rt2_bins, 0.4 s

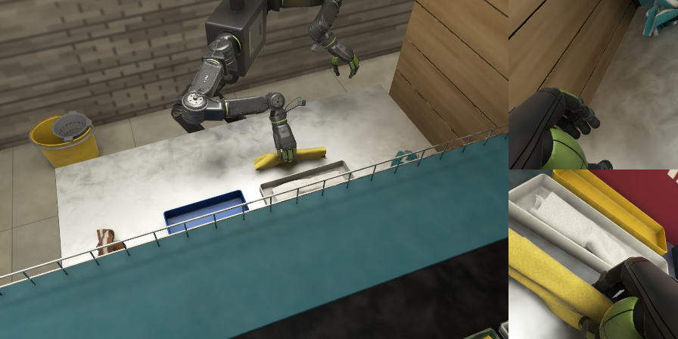R 400 -425 901, 5 6 -100, 63 -78 -1, 14, tips 16 34 123, 21 64 125, 4 63 125, -12 61 122, -28 62 109. L 498 0 1001, 17 0 -98, -98 5 -17, 41, tips 15 -19 124, 21 -75 125, 4 -75 125, -12 -75 121, -27 -77 110. Base. Camera 706 -1508 2164, -25 59 -77, 93 36 -2

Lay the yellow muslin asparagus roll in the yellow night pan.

0 131 126 136 132 121 129 254 129 129 128 128 127 127 128 126 127 128 127 128 128 127 128 128 128 128 128 128 128 146 128 128 128 128 128 128 128 128 128 128 128 128 128 128 128 128 128 128
